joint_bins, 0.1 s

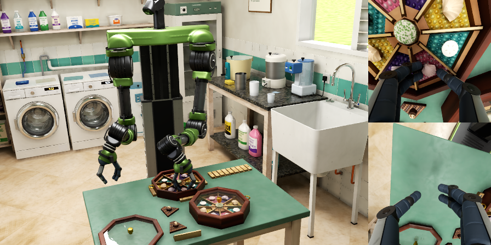R joints 8 -6 124 -30 -91 -136, 429 -325 922, -1 0 -100, -51 86 0, 34, tips 0 -26 145, 12 25 146, -12 25 146. L joints -35 13 91 -41 -109 -88, 485 22 856, 0 0 -100, 36 93 0, 27, tips 0 22 145, 12 -23 146, -12 -20 146. Torso joints 655. Base. Camera 2063 -218 1747, -93 15 -33, 17 98 -4

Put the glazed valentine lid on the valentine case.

126 133 122 128 129 128 68 128 128 128 128 128 128 128 128 128 129 128 134 127 124 124 56 128 128 128 128 128 128 128 127 128 128 128 128 128
